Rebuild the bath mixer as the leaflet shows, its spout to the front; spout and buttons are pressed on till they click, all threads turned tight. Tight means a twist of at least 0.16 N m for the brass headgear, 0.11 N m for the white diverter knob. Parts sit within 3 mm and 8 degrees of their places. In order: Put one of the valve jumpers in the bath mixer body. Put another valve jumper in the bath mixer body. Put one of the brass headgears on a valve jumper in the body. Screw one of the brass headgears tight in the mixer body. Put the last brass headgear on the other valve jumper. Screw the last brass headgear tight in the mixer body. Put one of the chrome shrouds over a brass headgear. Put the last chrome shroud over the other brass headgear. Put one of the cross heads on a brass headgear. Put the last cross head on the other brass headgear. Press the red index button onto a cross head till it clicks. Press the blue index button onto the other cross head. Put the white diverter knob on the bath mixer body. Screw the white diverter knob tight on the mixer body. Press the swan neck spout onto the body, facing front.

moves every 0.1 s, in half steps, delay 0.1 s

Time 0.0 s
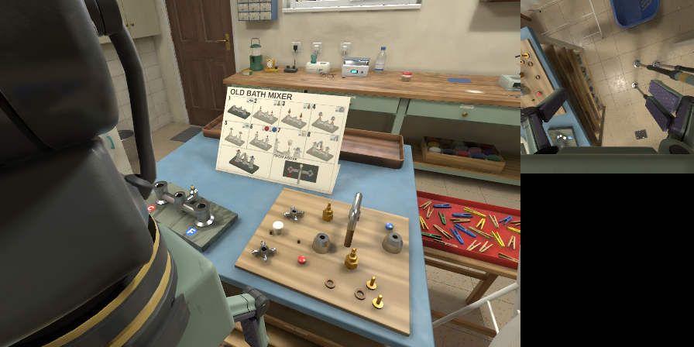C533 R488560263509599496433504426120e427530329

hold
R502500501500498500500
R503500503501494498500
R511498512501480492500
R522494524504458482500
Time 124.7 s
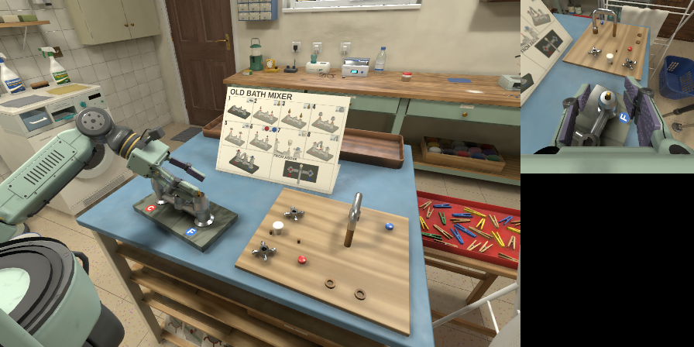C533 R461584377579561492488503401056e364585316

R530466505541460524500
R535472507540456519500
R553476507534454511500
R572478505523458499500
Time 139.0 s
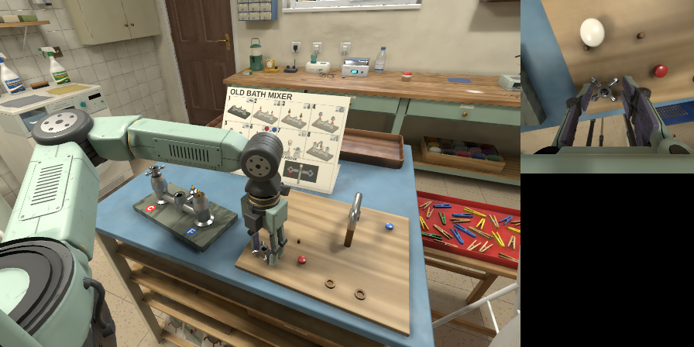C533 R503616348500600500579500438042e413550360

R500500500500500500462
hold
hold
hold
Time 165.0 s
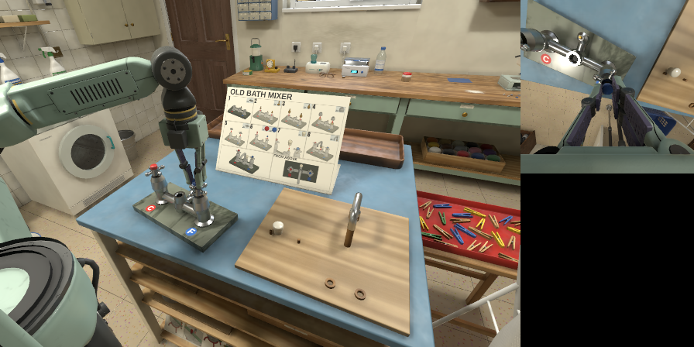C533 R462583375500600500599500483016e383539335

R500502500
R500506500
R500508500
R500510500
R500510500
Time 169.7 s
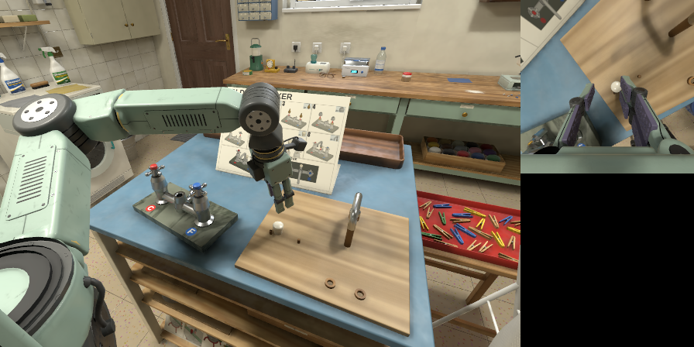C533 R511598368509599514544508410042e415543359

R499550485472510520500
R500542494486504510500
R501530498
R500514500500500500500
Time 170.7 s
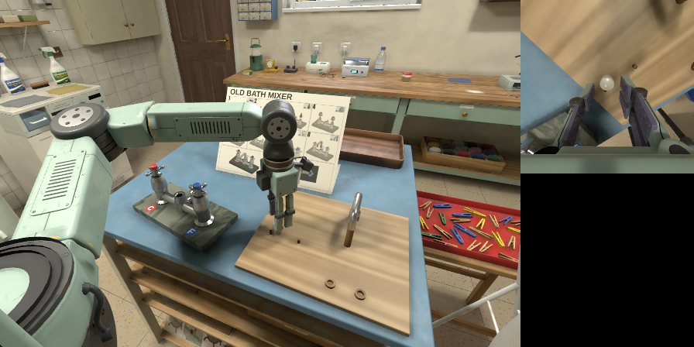C533 R511608366500600500539500408042e421548362

R500526500
R500530500
R500526500
R500516500
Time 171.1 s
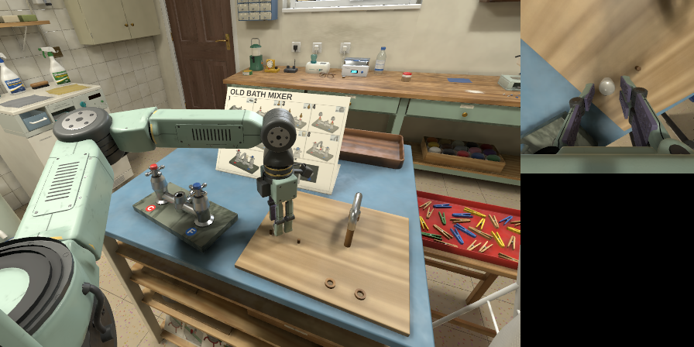C533 R511614366500600500539500408042e421551363

hold
R500502500
R500500500500500500460
R500500500500500500460
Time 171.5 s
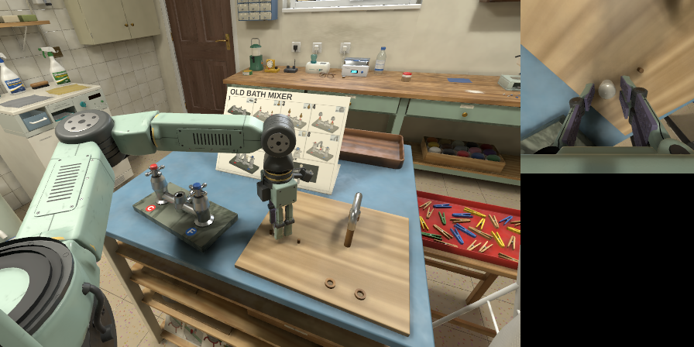C533 R511615366500600500539500408042e421551363

R500500500500500500460
R500500500500500500464
hold
hold
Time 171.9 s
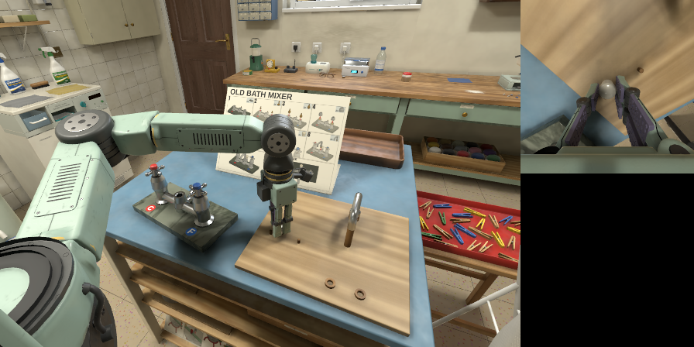C533 R511615366500600500539500408026e421551363

hold
hold
hold
hold
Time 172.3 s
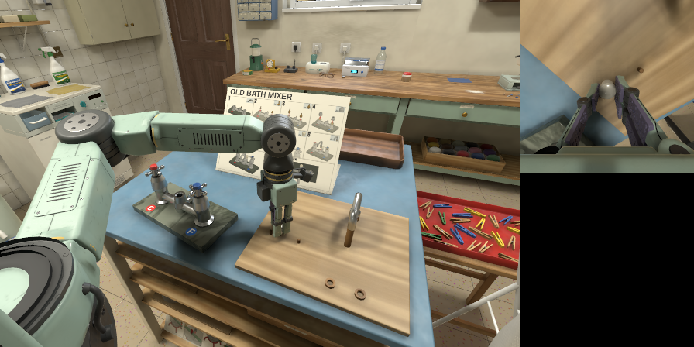C533 R511615366500600500539500408025e421551363

R500486500
R499468502503500499500
R499446508513496492500
R499434516525492483500
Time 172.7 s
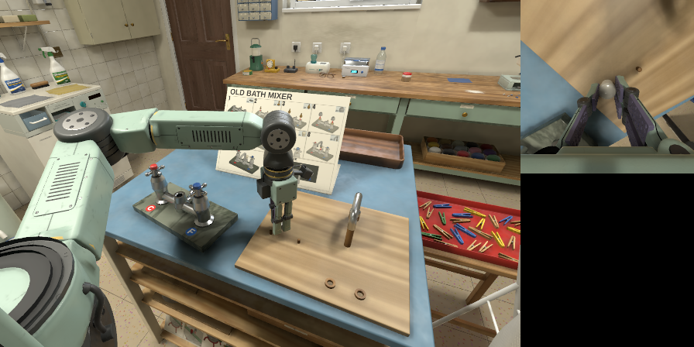C533 R511612366501600501539501408025e420550362

R496430526538490474500
R493434535547486467500
R489438541550484462500
R485442546550484462500e424498461
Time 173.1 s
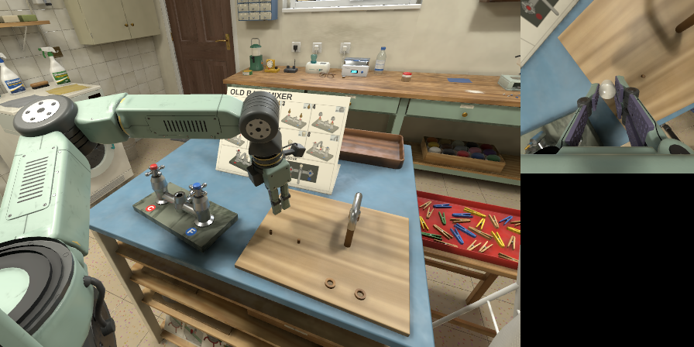C533 R510596372520593532550519415025e405541354

R476446553548484463500
R464450566545480464500
R440458579539476471500
R419472587527474481500
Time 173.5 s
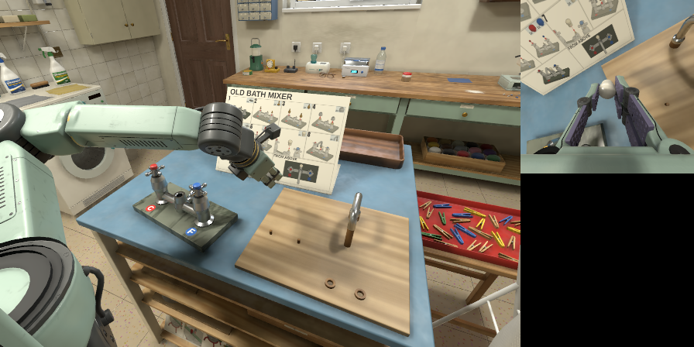C533 R505586383534572561565529430025e394543347

R396486582516470490500
R380496564504468495500
R372502538490466499500
R372508517476468503500
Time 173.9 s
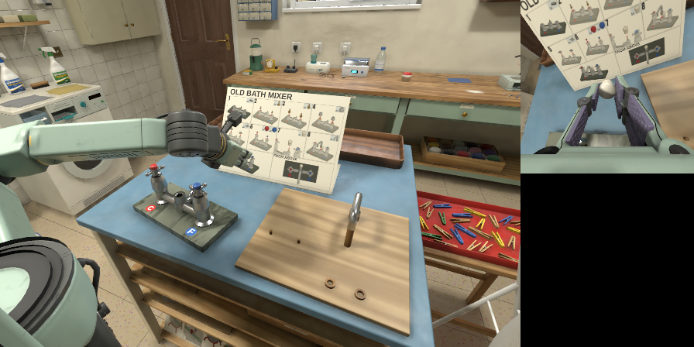C533 R484582399526560576580531449025e379550337

R394514501459472503500
R418516494444476505500
R444518490436480504500
R462518488433482506500
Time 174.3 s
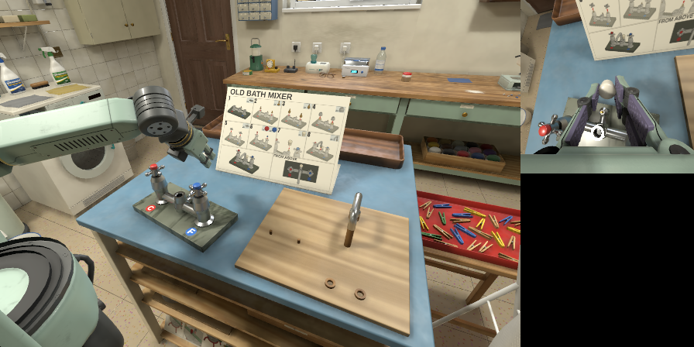C533 R459585400509582556590517460025e374547328

R472520489433484506500
R480522489437488505500
R484532491448490506500
R490538492460492506500
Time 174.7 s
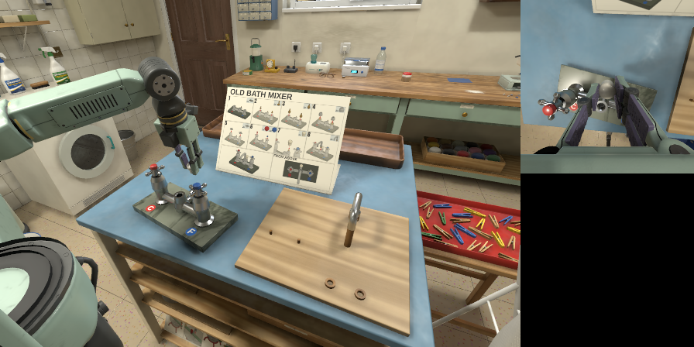C533 R453589398502599514594503466025e381545337

R495536496478494503500
R499528497
R501516498
hold
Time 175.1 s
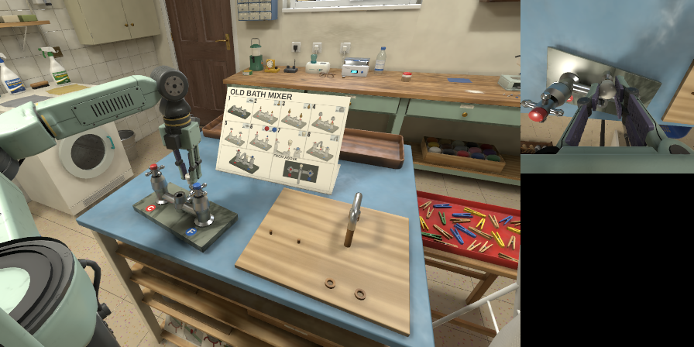C533 R452596398500600500595500469025e383547340

hold
hold
R500502500
R498506499
R498510499
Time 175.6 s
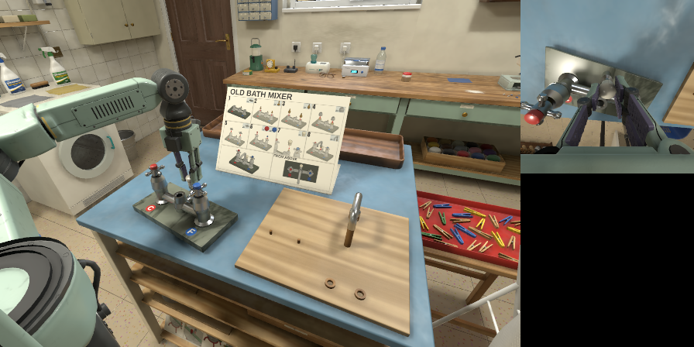C533 R452597397500600500595500469025e383548340

R500510500
R500510500
R500510500
R500508500
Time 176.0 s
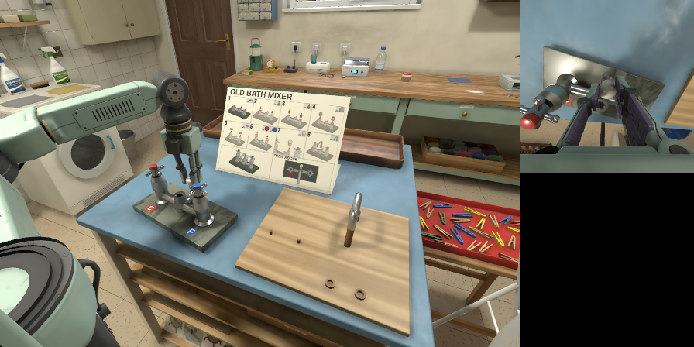C533 R452599397500600500595500469025e383549340

R500500500
hold
hold
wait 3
R501500498500512500500
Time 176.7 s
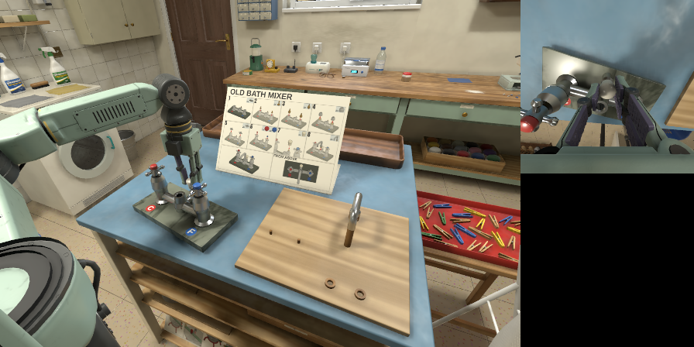C533 R451600398500600500595500469025e383549340

R501500498500524500500
R501502498500528500500
R501502498500534500500
R500502500500562500500
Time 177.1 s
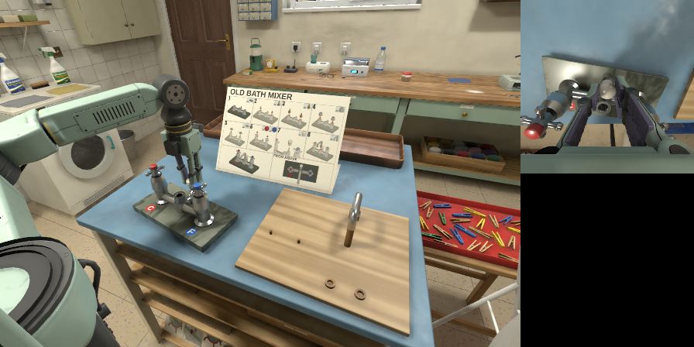C533 R451600398500600500587500451025e383550340

R501502498500592500500
R501502498500604500500
R501502498500608500500
R501502498500612500500e502496501
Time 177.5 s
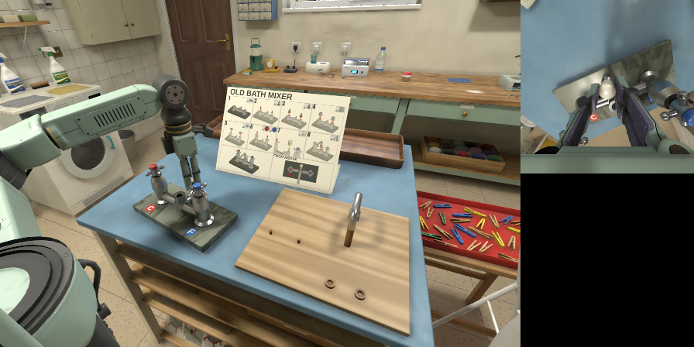C533 R451600398500600500532500405025e382554341

R501502498500610500500
R501502498500608500500
R501502498500610500500e502498501
R501502498500610500500e501484496
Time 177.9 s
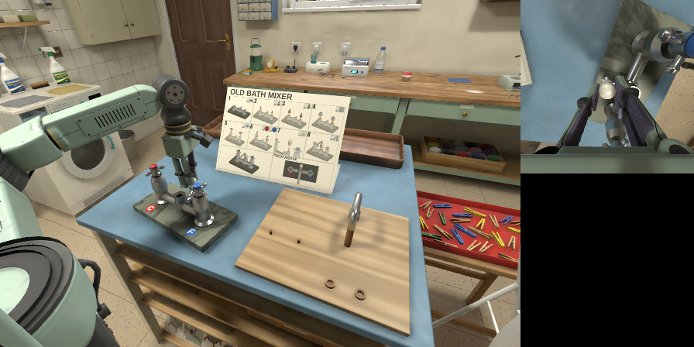C533 R451600398500600500463500407025e382555341

R501502498500610500500
R501502498500608500500
R501502498500612500500e500500500
R501500498500610500500e501490498
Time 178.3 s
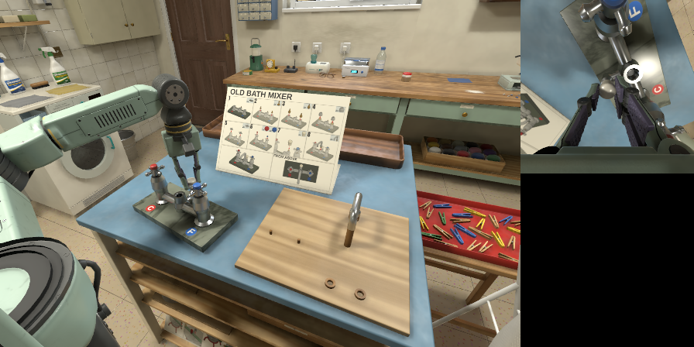C533 R452600398500600500404500473025e382554341

R501500498500606500500
R501500498500586500500
R501500498500560500500
R501500498500538500500
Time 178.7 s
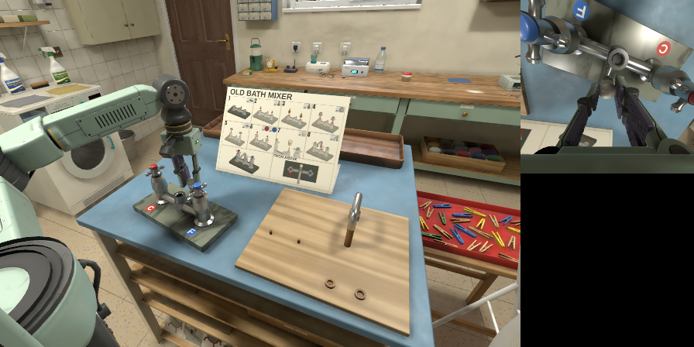C533 R452600398500600500406500535025e382555342

R501500498500520500511
R501500498500508500500
hold
hold
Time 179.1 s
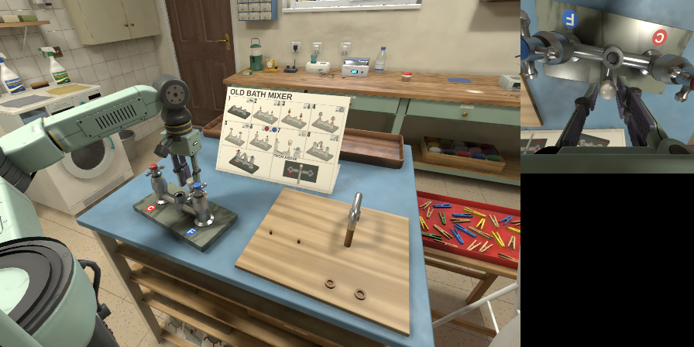C533 R452600397500600500410500544036e382556342

R499500502500496500500
R499500502500478500500
R500500500500454500500
R500500500500426500500
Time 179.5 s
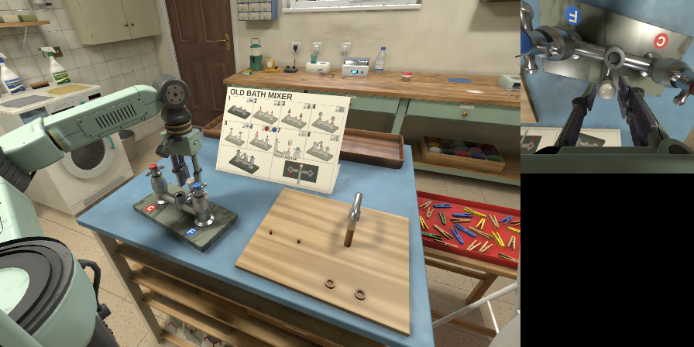C533 R452600398500600500404500527036e382555342

R500500500500404500500
R498500499500396500500
R500500500500392500500
R500500500500392500500e501468490
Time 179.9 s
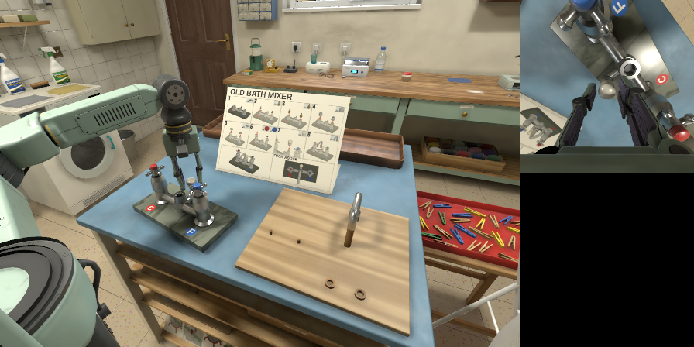C533 R451600397500600500411500454036e383550340

R500500500500394500500
R500500500500390500500
R500500500500392500500
R500500500500390500500
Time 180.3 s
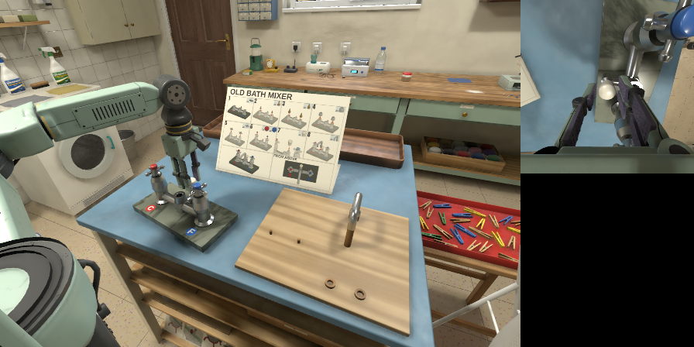C533 R452600397500600500471500404036e384544339

R498500499500392500500
R500498500501392498500e497500497
R500498500500394500500
R500502500500394500500e499504502
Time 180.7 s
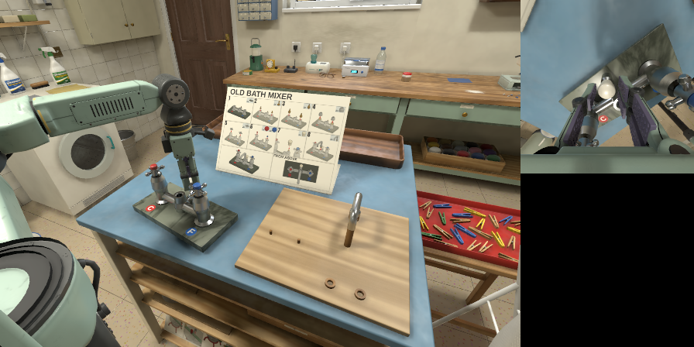C533 R452600397501600500539500408036e384541338

R500500500500392500500e499506502
R500500500500392500500
R500500500500392500500e500502500
R500500500500392500500e497506501
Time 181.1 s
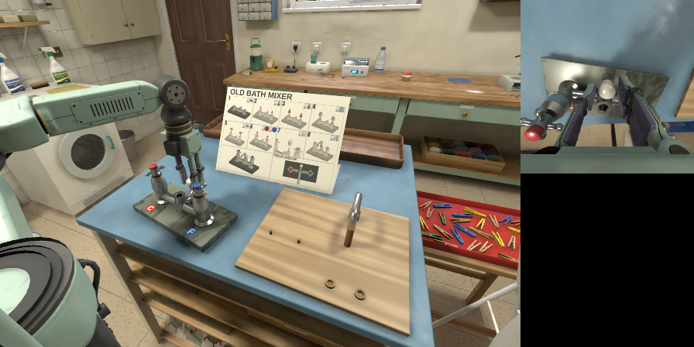C533 R451600398500600500593500464036e384541337

R500502500500392500500e500498500
R500498500500392500500e499504502
R501500498500392500500
R500500500500392500500e500500500
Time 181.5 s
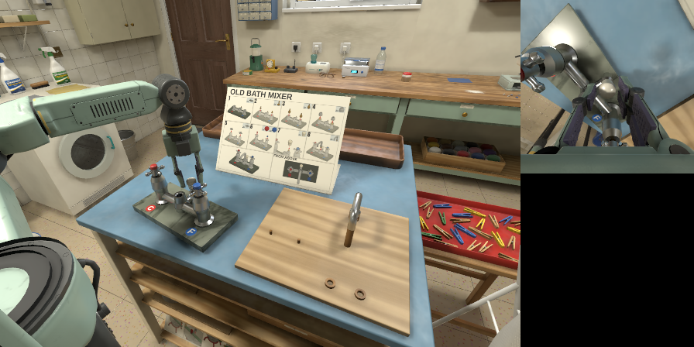C533 R452600397500600500591500542036e384542338

R500500500500390500500e501504503
R500500500500392500500
R500500500500398500500e501504503
R500500500500418500500e498514506
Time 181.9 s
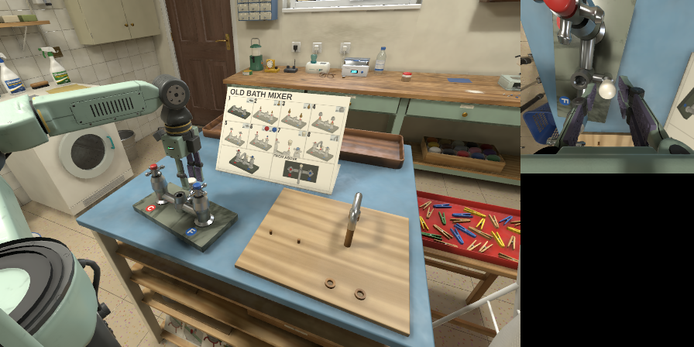C533 R452600397500600501524500597036e384541338

R500502500498442499500
R500500500500464500500
R500498500500482500500
hold
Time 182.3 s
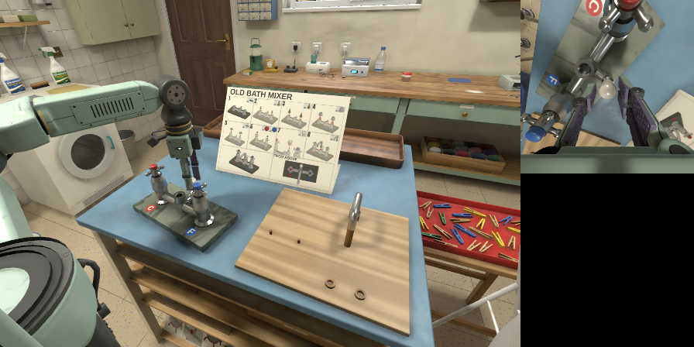C533 R452600397500600500493500600036e384541338

hold
R500502500500500500500
R500500500500500500464
R500500500
hold
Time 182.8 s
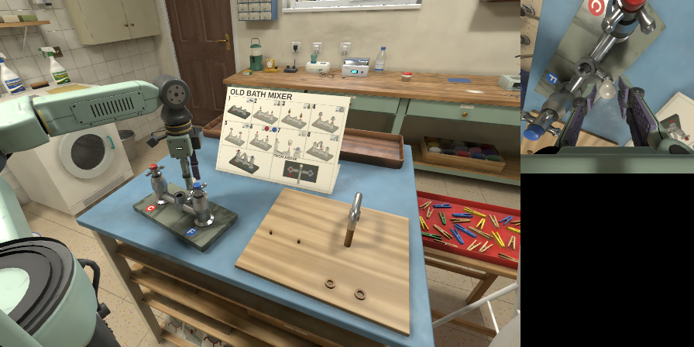C533 R452600397500600500493500600032e384541338

hold
hold
hold
hold
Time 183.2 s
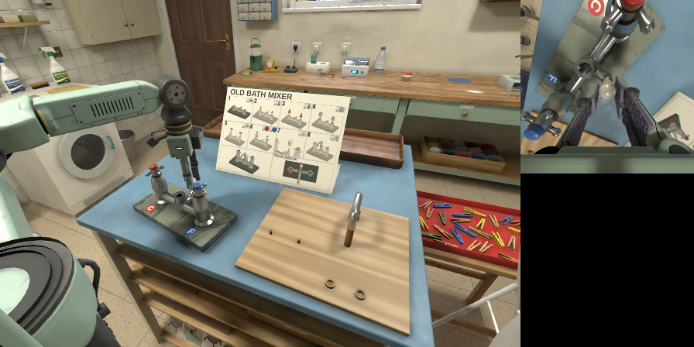C533 R452600398500600500493500600026e384541338

hold
hold
hold
R500500500500522500500
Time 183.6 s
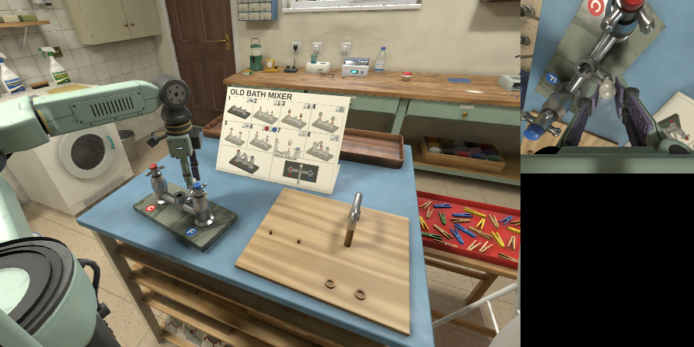C533 R452600398500600500493500600025e384541338

R500500500500548500500
R500500500500576500500
R500500500500596500500
R500500500500606500500
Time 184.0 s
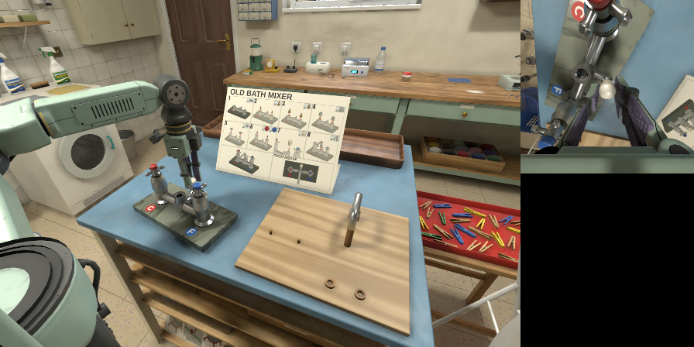C533 R452600398500600500535500594025e383545339

R500500500500606500500
R500500500500608500500e497534510
R500500500500608500500
R500500500500608500500
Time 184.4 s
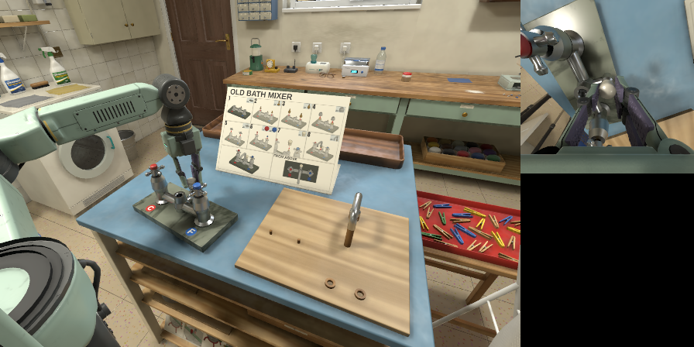C533 R451600398500600500586500550025e383550340

R500500500500608500500
R501500498500606500500
R501500498500608500500e501492498
R501500498500610500500
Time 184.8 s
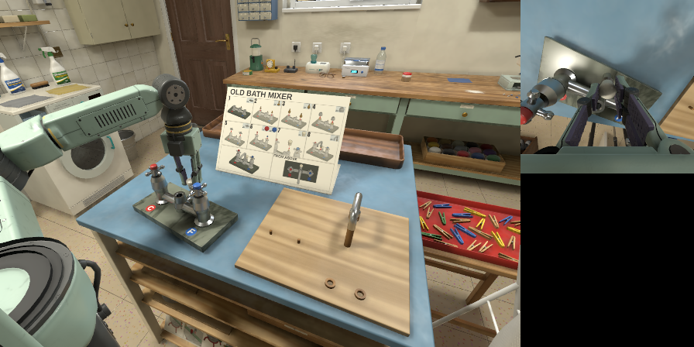C533 R451600398500600500593500463025e382554341

R501500498500608500500
R501500498500608500500e499510502
R501500498500606500500e499486496
R501500498500608500500
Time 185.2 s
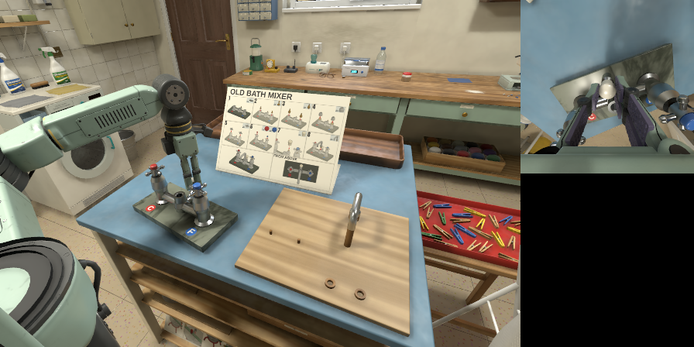C533 R451600398500600500548500412025e382555341

R501500498500608500500
R501500498500610500500e500500500
R501500498500608500500e499486496
R501500498500606500500
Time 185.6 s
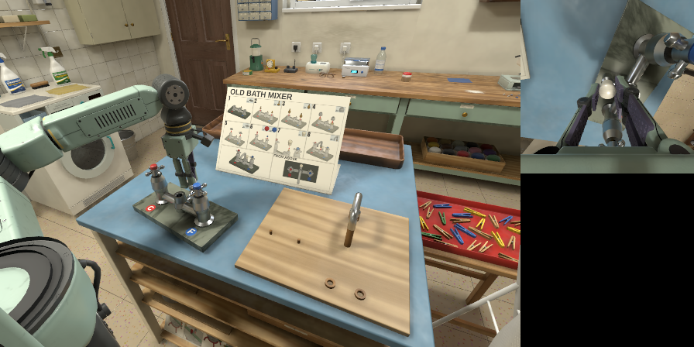C533 R451600398500600500460500408025e382553341

R501500498500606500500
R501500498500608500500e500500500
R501500498500610500500e499486496
R501500498500608500500
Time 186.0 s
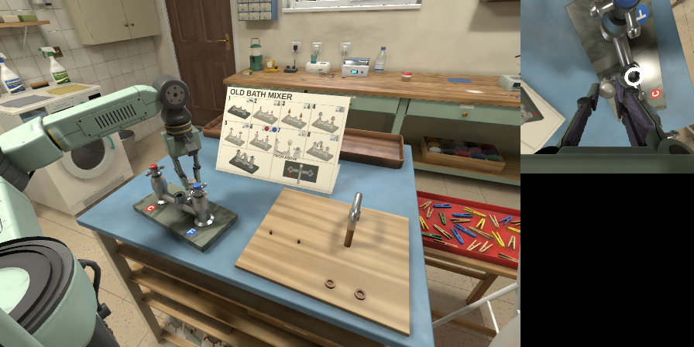C533 R452600398500600500407500464025e382553341

R499500497500604500500
R499500497500584500500
R501500498500560500500
R501500498500538500500
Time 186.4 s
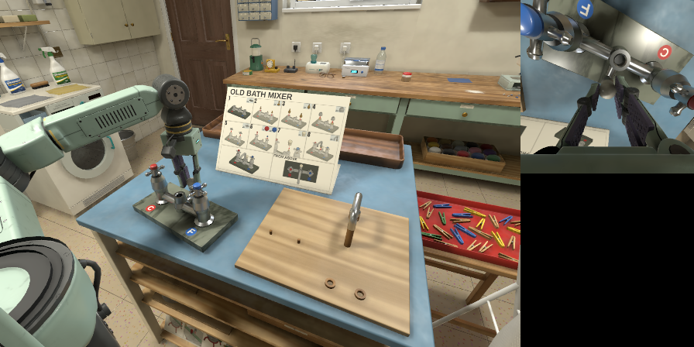C533 R452600398500600500403500526025e382556342

R501500498500520500511
R499500497500508500500
hold
R500500500
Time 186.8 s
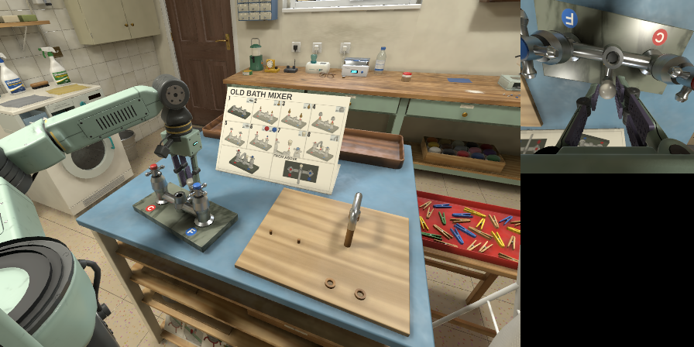C533 R451600397500600500410500544033e382557342

R501500503500496500500
R500500500500478500500
R500500500500454500500
R500500500500426500500
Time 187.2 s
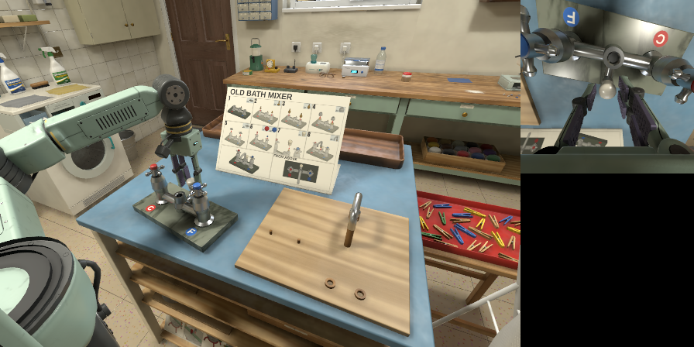C533 R452600397500600500407500537036e382556342

R500500500500404500500
R500500500500394500500
R500500500500392500500
R500500500500394500500
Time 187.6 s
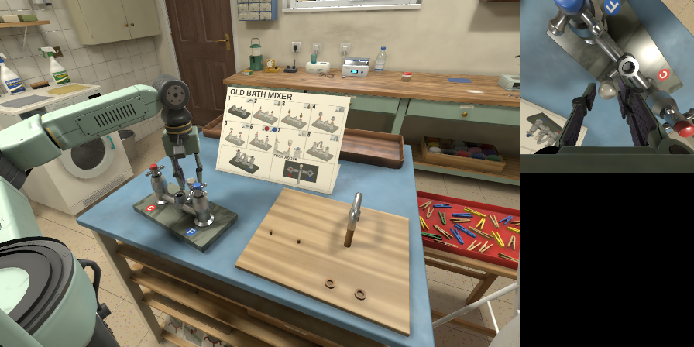C533 R451600397500600500404500473036e382553341

R498500499500392500500
R500500500500392500500
R500500500500394500500
R499500502500392500500
